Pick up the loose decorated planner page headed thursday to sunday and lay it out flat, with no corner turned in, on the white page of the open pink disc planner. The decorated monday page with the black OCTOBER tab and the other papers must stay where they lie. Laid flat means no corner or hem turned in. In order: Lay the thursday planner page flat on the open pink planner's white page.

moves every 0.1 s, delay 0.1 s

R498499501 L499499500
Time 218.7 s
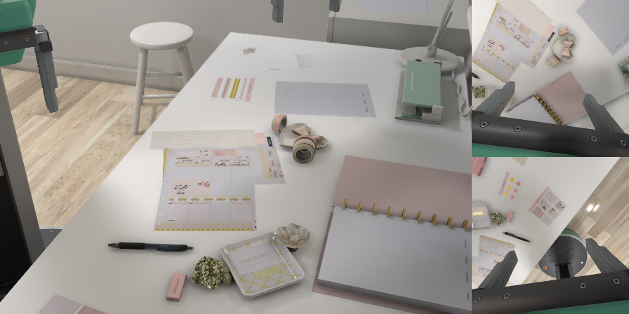C533 R434575385500600500412499453110e343534372 L532582494500600500588500547110e508561578

hold
R499499500 L498500501
L498501501
L498502501
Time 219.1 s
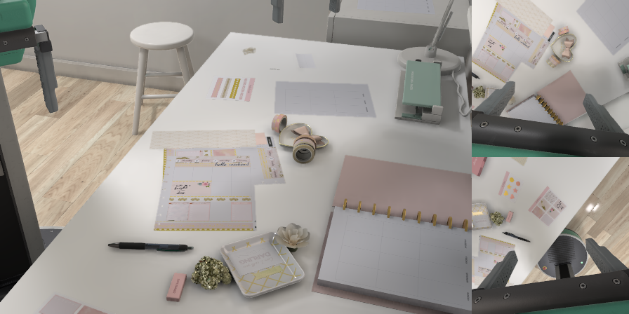C533 R434575385499600500412499453110e343534372 L532582494500600500588500547110e508561578

L499504501500499500500
L499506501e500504498
L498507501500499501500e500506499
L498508500e500507499
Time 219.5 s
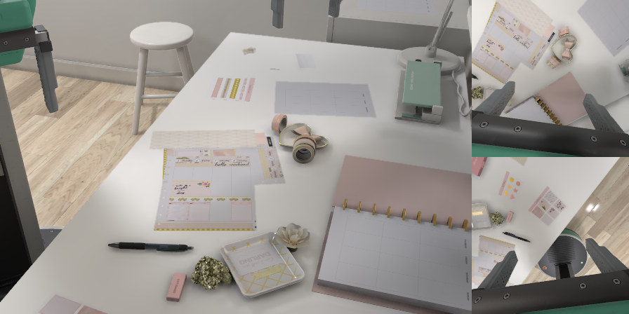C533 R434575385499600500412499453110e343534372 L532585494500600500588500548110e508562578

L497510500500499501500e500506499
L497512500499499501500e499507500
L497513499499499502500e499508500
L496515498e500508498
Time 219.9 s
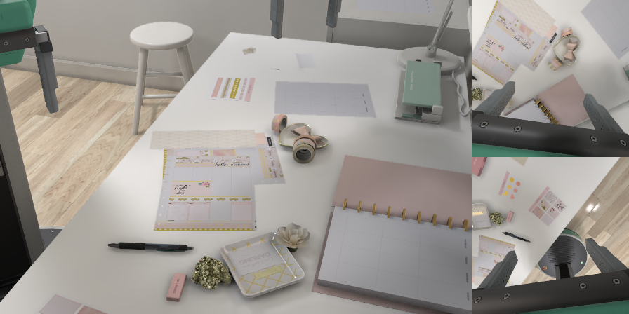C533 R434575385499600500412499453110e343534372 L532590494498600499587502549110e507565579

L495516497500499501500e500510498
L494518496500500502500e500511498
L493518494499500502500e500512497
L492519493499500502500e501513494
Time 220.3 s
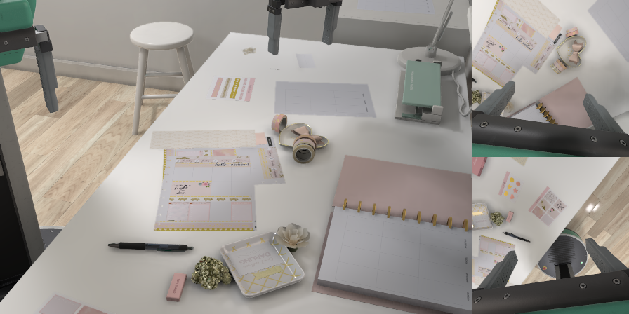C533 R434575385499600500412499453110e343534372 L530598492495600499587504549110e507570578

L491520491499501502500e501514494
L489521489499502503500e502514491
L488521487499502503500e502514491
L487520484499502502500e503514489
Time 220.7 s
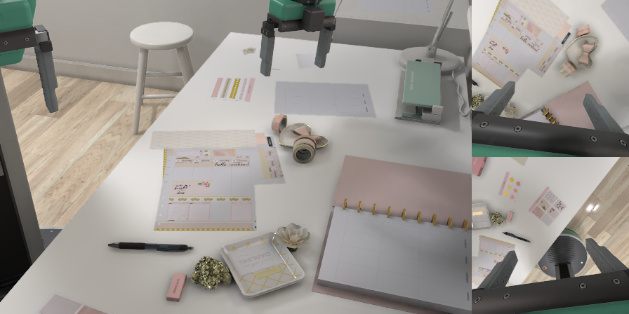C533 R434575385499600500412499453110e343534372 L527607488492600499587508548110e507576576

L485520482498503502500e503515488
L483519481498503502500e504514485
L482519480499504502500e505512484
L481518478499505502500e505513482
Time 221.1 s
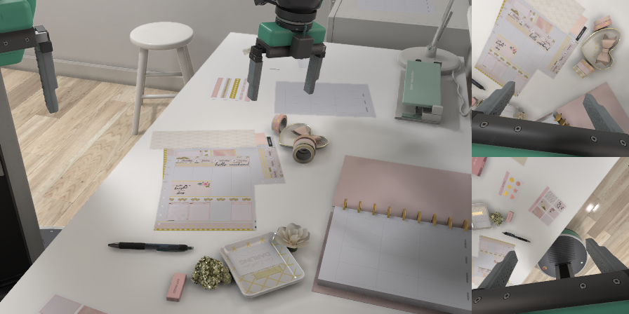C533 R434575385499600500412499453110e343534372 L521616480488599497589512544110e508583571

L480516477498505501500e505512481
L479514476498506501500
L479513476499506501500e506511478
L479512475499506500500e506510477
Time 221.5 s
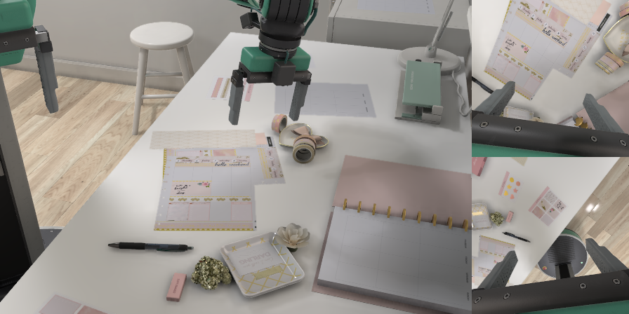C533 R434575385499600500412499453110e343534372 L513623470486599497592514536110e510588563

L478511476499507499500e506508477
L478509477499507499500e507504477
L479507478499507499500e507503477
L480506479499507499500e506502476
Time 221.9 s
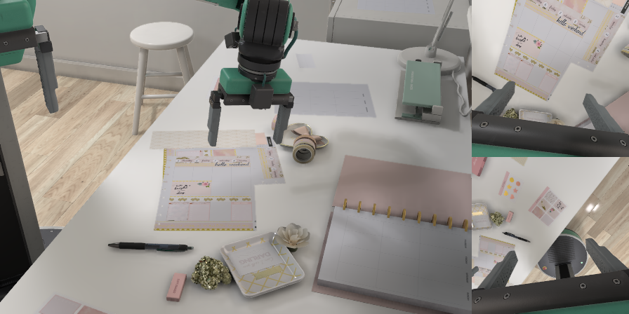C533 R434575385499600500412499453110e343534372 L504628460487599498595513527110e513590554

L480505480499507498500e506501477
L482504482499507498500e506498477
L483503484500507498500e506497479
L484502485500506497500e505496479
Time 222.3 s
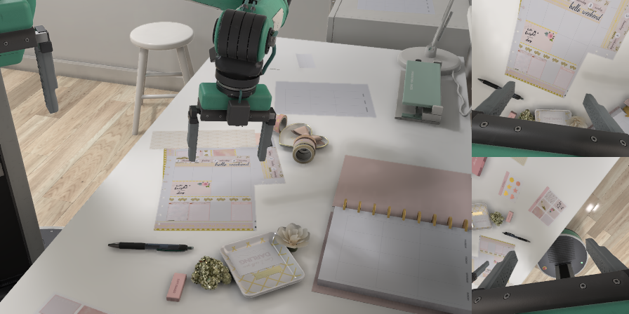C533 R434575385499600500412499453110e343534372 L497631451489599498598511517110e516590544

L485502486500506497500e505496480
L487501488500505497500e505495483
L489501490500505497500e504495484
L490500492500505497500e503495484
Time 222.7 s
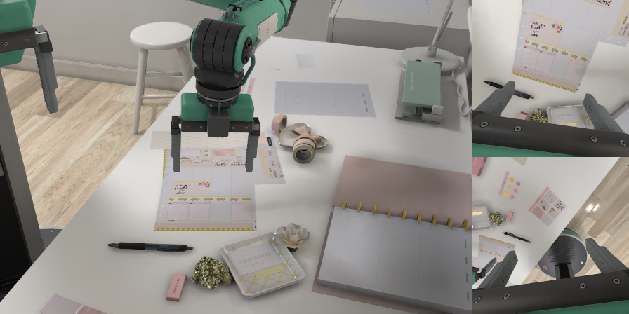C533 R434575385499600500412499453110e343534372 L491632446494600499599506509110e518588536

L491500493500504497500e503495486
L493500494500504497500e503494488
L494500495500503498500e502495489
L494499496500502498500e502495491
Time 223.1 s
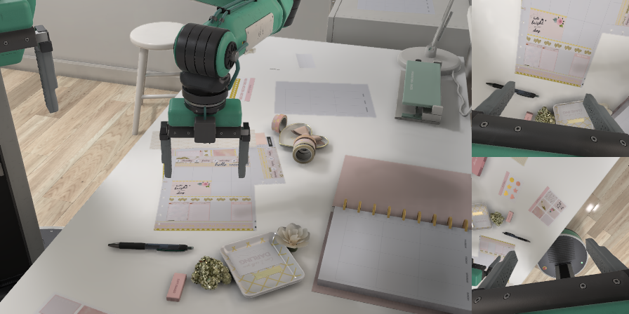C533 R434575385499600500412499453110e343534372 L489633443498600500600502503110e519585531

L496499497500502499500e501497492
L497499499500502499500e501497495
L498499500
L498499500
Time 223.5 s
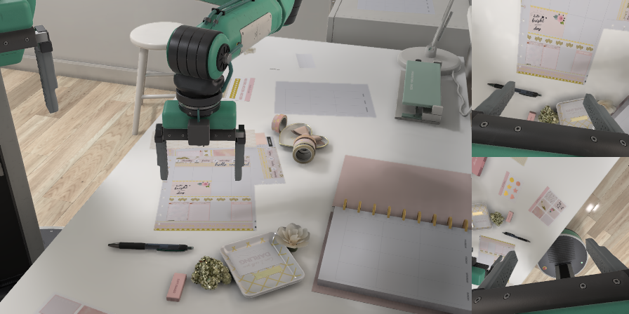C533 R434575385499600500412499453110e343534372 L487633441500600500600500500110e520583528

hold
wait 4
L498498501
L498497501
hold
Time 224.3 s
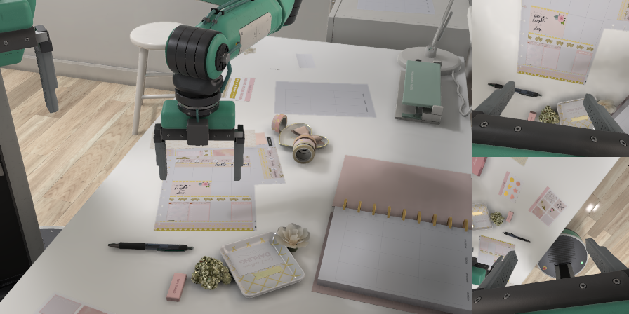C533 R434575385499600500412499453110e343534372 L487632441500600500600500500110e520583528

hold
L499501500500500500460
L499509501500500500460
L499518501500500499460
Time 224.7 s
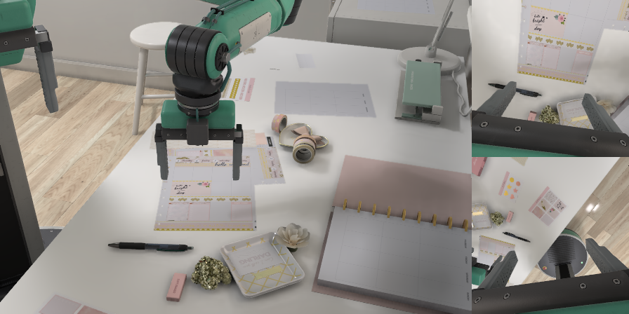C533 R434575385499600500412499453110e343534372 L487633441500600500600500500095e520583528

L499526500500500499460
L498531500500500500460
L498528501500500500475
L499520501
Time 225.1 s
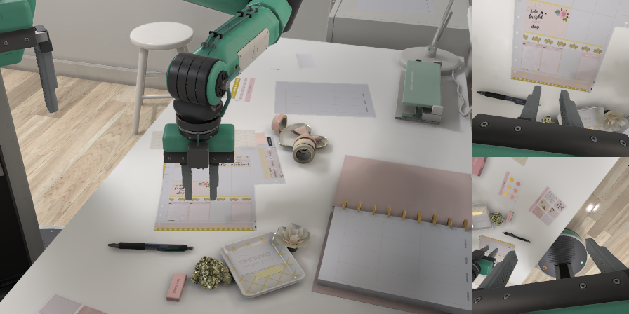C533 R434575385499600500412499453110e343534372 L487645441500600500600500500024e519587528

L499510500
hold
hold
hold
L499503501
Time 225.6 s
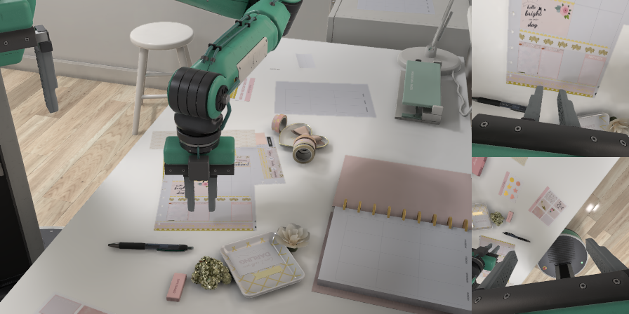C533 R434575385499600500412499453110e343534372 L487649441500600500600500500024e518589528

L501511502
L502517502
L502518501499501500500
L500513500
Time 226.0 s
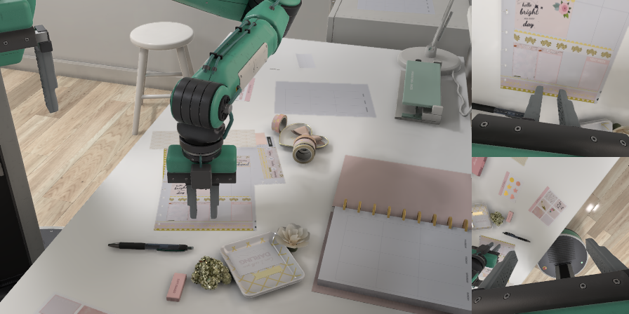C533 R434575385499600500412499453110e343534372 L488654442500600500600500500024e518590529

L500507501500500500500
L499504500
L499503500
L499503500
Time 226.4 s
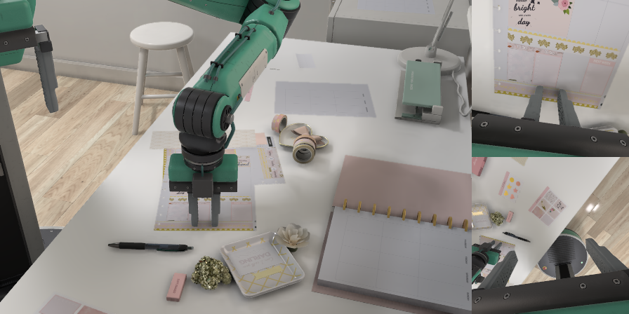C533 R434575385499600500412499453110e343534372 L488658442500600500600500499024e517591529

L499503501
hold
hold
hold
hold
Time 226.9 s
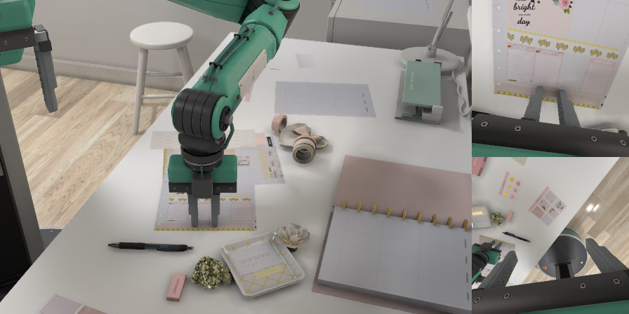C533 R434575385499600500412499453110e343534372 L488658442500600500600500499024e517592529

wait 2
L499503501500500500495
hold
L498503501500500501495
L498502501
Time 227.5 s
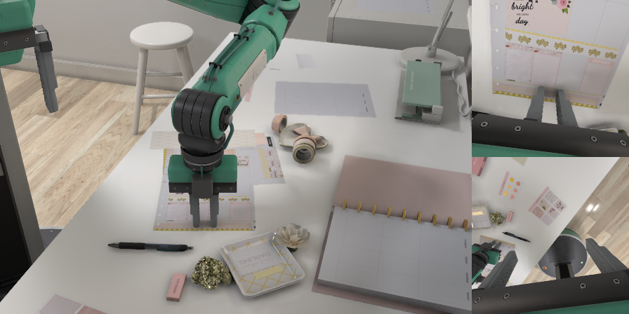C533 R434575385499600500412499453110e343534372 L488658442501600500600499500019e517592529

L498502501500500500496
L498503501
L498503501500500501497
hold
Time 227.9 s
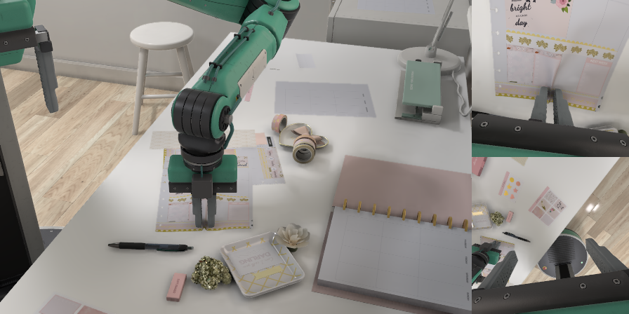C533 R434575385499600500412499453110e343534372 L488658442501600499600499500011e517592529

L499502501500500500497
hold
L499503501
hold
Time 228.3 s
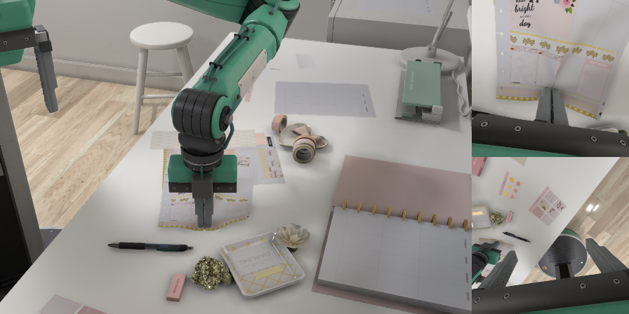C533 R434575385499600500412499453110e343534372 L488658442500600499600500500002e517592529

hold
hold
L499492501
L499479501
L500462500
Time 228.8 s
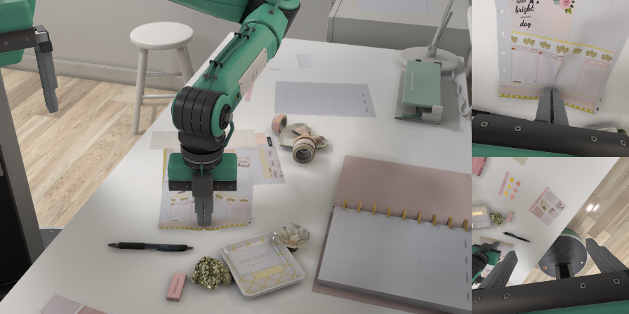C533 R434576385499600500412499453110e343534372 L488656442500600500600500500002e517591529

L499451500
L499444500
L499442500501501500500
L500442500501507500500
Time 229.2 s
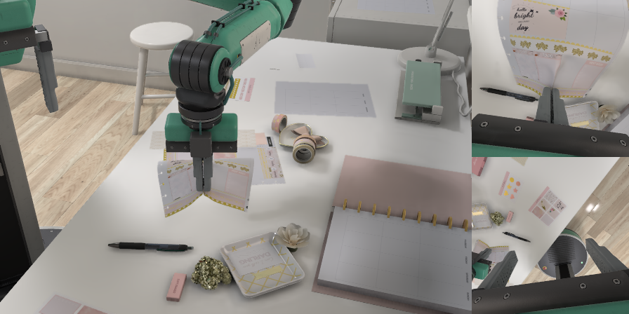C533 R434575385499600500412499453110e343533372 L488635442500600499600500500002e519585529

L501445500500515501500
L504455499500522501500
L507466498500527501500
L512474495500529500500
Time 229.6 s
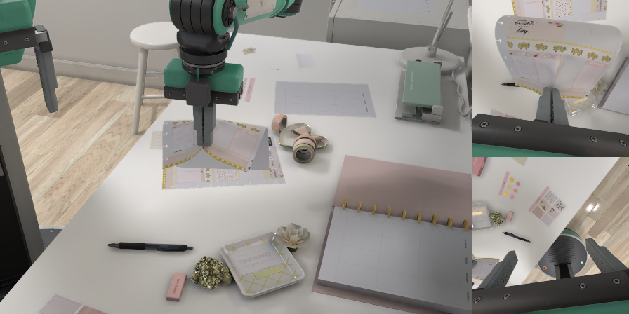C533 R434575385499600500412499453110e343534372 L490615441499600500597501475002e521579527

L516478494500529500500e502490493
L520484493501529501500e502491494
L523488493501529501500
L525493491500530500500
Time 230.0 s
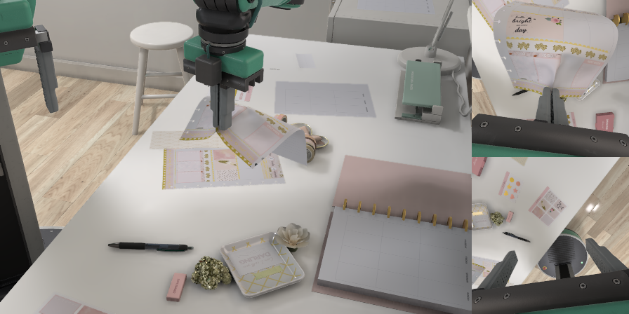C533 R434575385499600500412499453110e343533372 L498606439498600501578502438002e522574525

L525495491500530500500
L526498492500529500500
L526499492500529500500
L526499491500530500500
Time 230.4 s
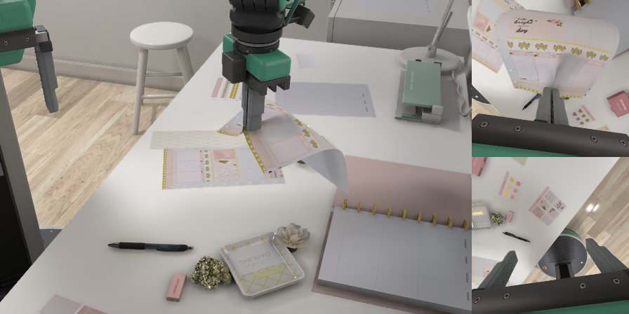C533 R434575385499600500412499453110e343533372 L509605435498600503545503411002e522573523

L525499491500530500500
L526499491500530499500
L527499491500529499500
L530499490500528499500
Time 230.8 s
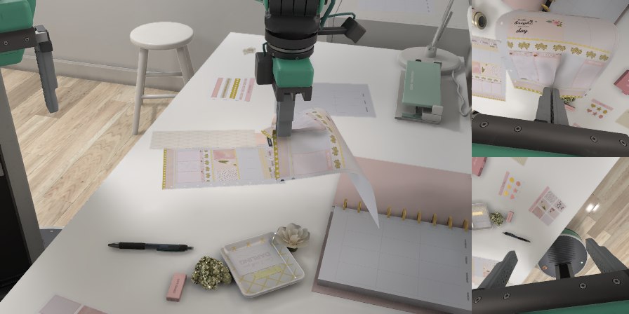C533 R434575385499600500412499453110e343533372 L521605431499600504503504400002e522573519

L532499489500525499500
L528499491500517500500
L521499493500509500500
R498499501 L511498496
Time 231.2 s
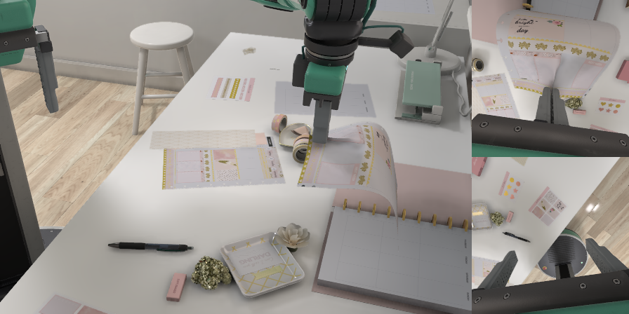C533 R434575385499600500412499453110e343533372 L533605427500600505473505404002e522572515

hold
L499499501
hold
hold
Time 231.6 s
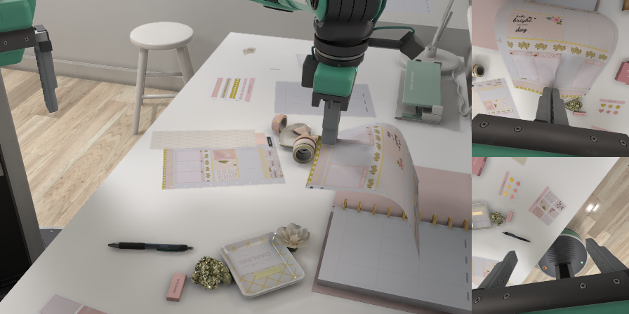C533 R434575385499600500412499453110e343533372 L535605426500600505472505404002e522572513

hold
hold
hold
hold
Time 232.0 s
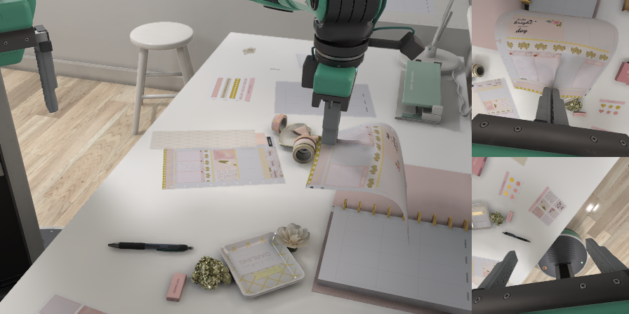C533 R434575385499600500412499453110e343533372 L535605426500600505472505404002e522572513

hold
hold
hold
hold
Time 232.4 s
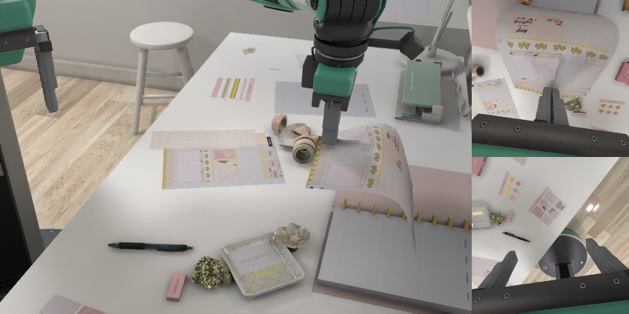C533 R434575385499600500412499453110e343533372 L535605426500600505472505404002e522572513

hold
hold
hold
L506502495
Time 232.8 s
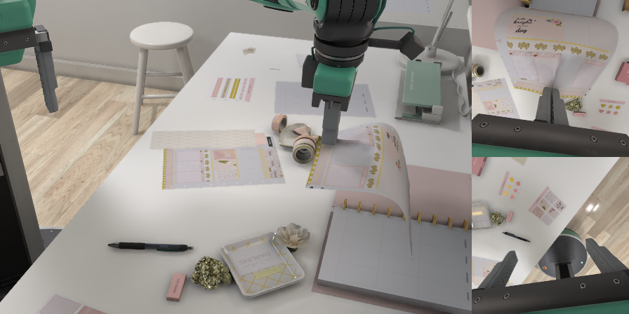C533 R434575385499600500412499453110e343533372 L535605426500600505472505404002e522572513

L515507490
L522511485
L526513483e496500477
L530512483499500499500e496497475
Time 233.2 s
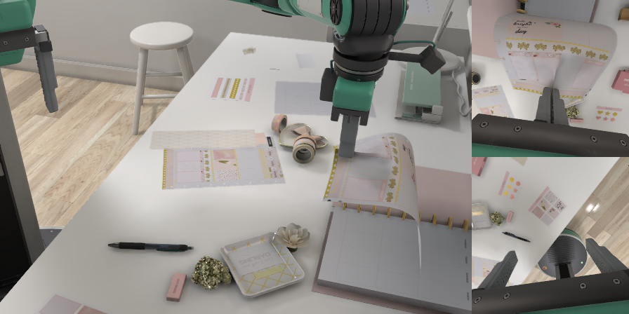C533 R434575385499600500412499453110e343533372 L543609421500600505472505404002e521572509

L531511485
L528510489
L523510492
L510512498
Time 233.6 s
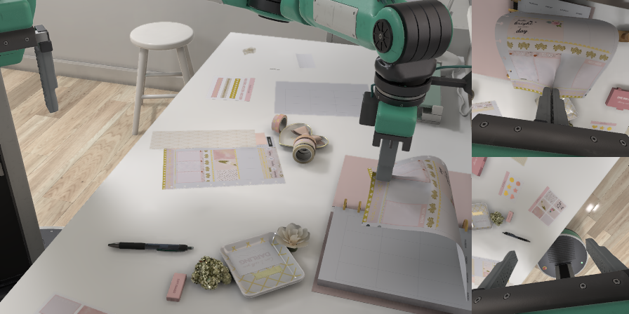C533 R434575385499600500412499453110e343533372 L555615416500600504472504404002e519572500

L495516503
L482519508
L474521510
L472524512
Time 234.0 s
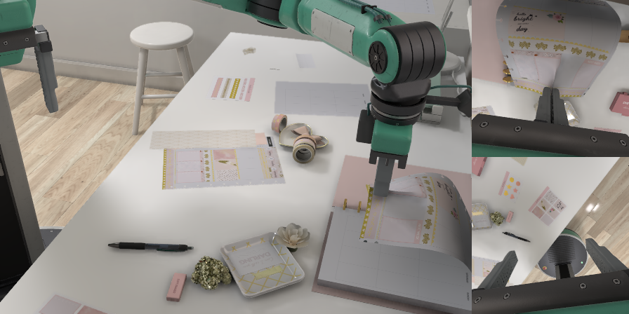C533 R434575385499600500412499453110e343533372 L553622417501600504472504404002e519575501

L474526512500500499500
L480529511
L486531509
L492527508
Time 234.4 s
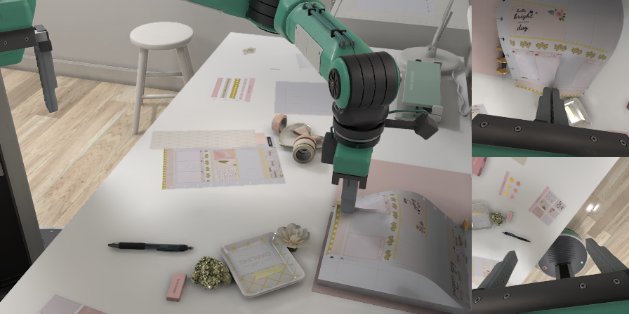C533 R434575385499600500412499453110e343533372 L544634421502600504472504404002e519580509

L496520506
L498510503
hold
hold
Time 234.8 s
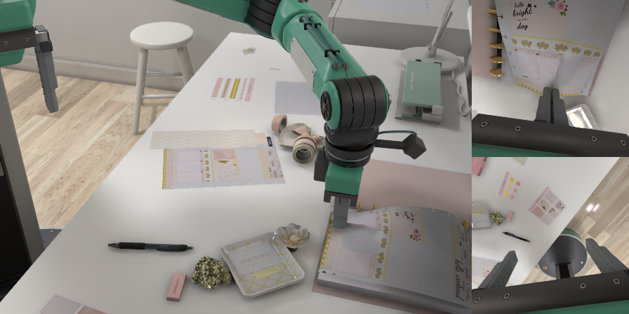C533 R434575385499600500412499453110e343533372 L542642423502600504472504404002e519584512

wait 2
L495497501500501500500
L491495502500502500500
L488494502500503500500
L487494501500503500500
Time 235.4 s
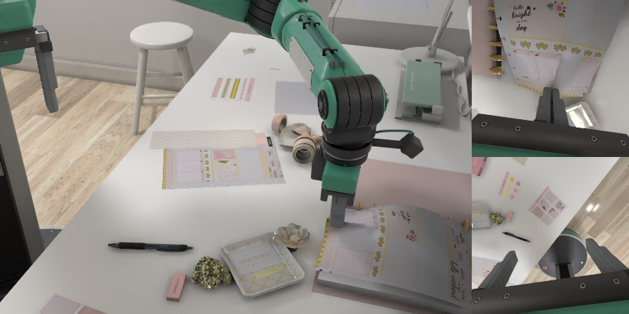C533 R434575385499600500412499453110e343533372 L541641423502600504470504405002e519584512

L490496499500503500500
L495498498500503500500
L500500497500503500500
L505501497
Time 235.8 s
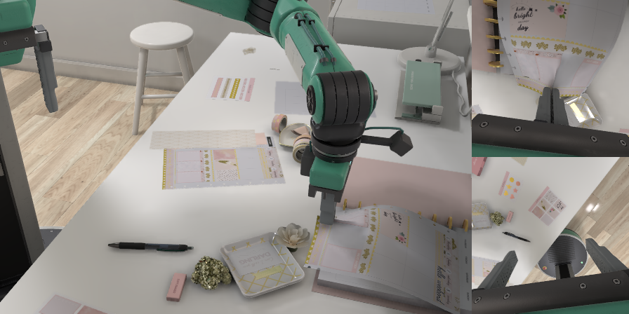C533 R434575385499600500412499453110e343533372 L537640423502600504466504406002e519584513

L508502498
L509503499
L508503500
L506502501
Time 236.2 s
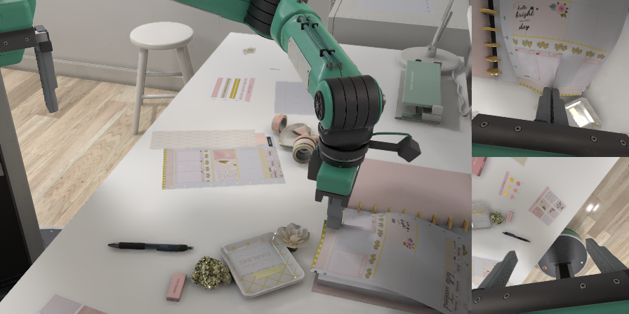C533 R434575385499600500412499453110e343533372 L541642422502600504465505406002e519584511

L503501501
hold
hold
hold
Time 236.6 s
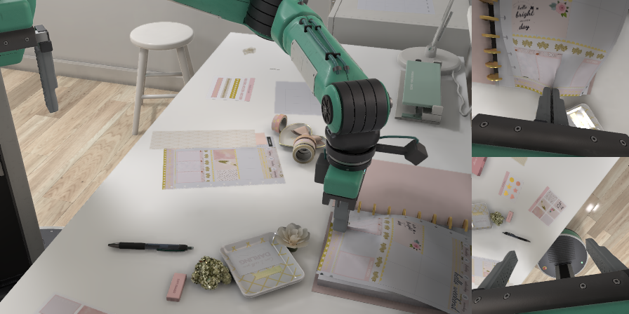C533 R434575385499600500412499453110e343533372 L543643422502600504465504406002e519584510

L499505503
L499515506499499500500
L499523507
L500524506500499500500
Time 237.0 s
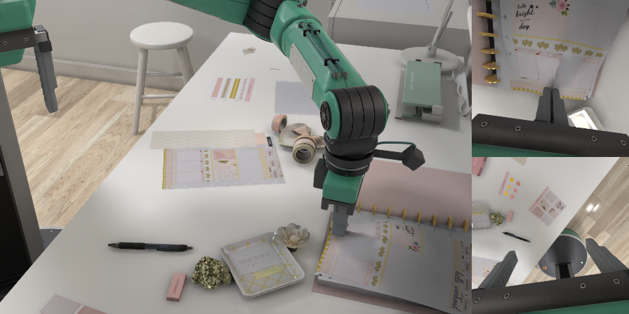C533 R434575385499600500412499453110e343533372 L543647424502600503466504406002e518585511

L499519504
L499511502
L499508501
L499511501
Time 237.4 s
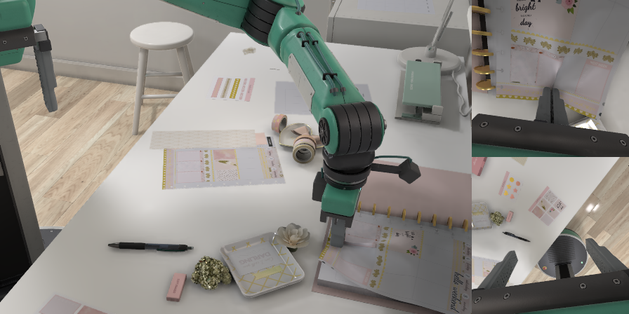C533 R434575386500600500412499453110e343533372 L543653425502600503466504406002e518588512

L499513501
L499514501500500501500
L499515502
hold
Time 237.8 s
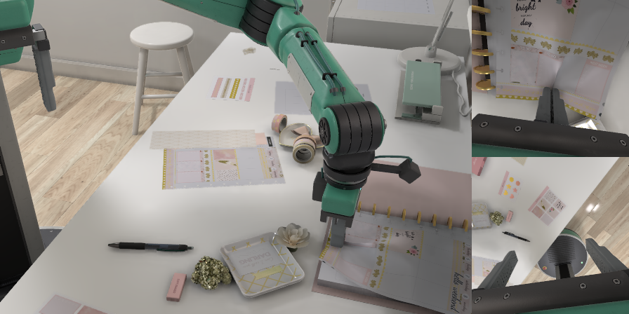C533 R433575386500600500412499453110e343534372 L543653425502600503467503406002e517588512

hold
hold
L499515502500500500515
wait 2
L499515503
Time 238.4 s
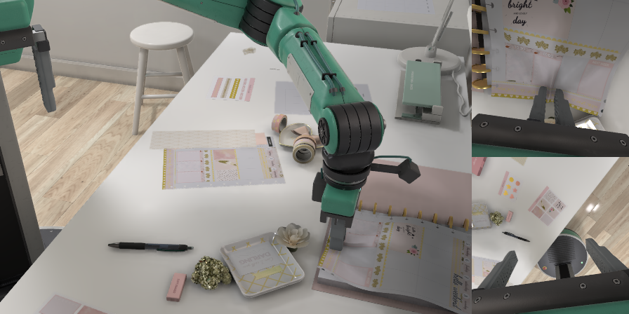C533 R434575385500600500412499453110e343534372 L543653424502600503467503406017e517588512

hold
hold
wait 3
L499506503
L499496503
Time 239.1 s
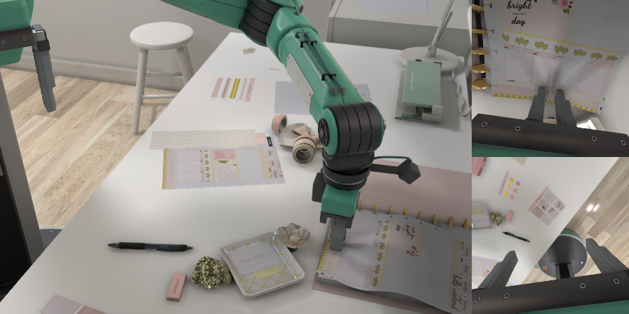C533 R434575386500600500412500453110e344534372 L543653424502600503467504406016e517588512

L500484502
L499474502500500500500
L498479501
L498491500
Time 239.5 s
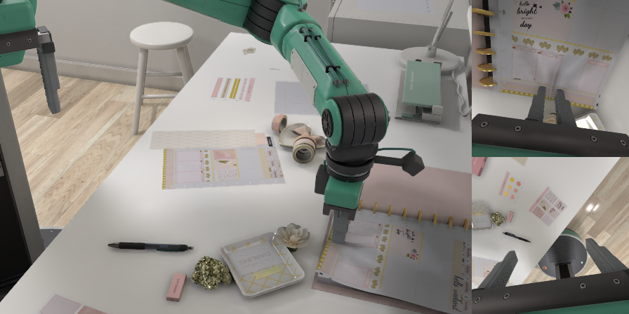C533 R435575385499600500412499453110e343534372 L543648425502600504467504406017e518586513

hold
hold
hold
hold
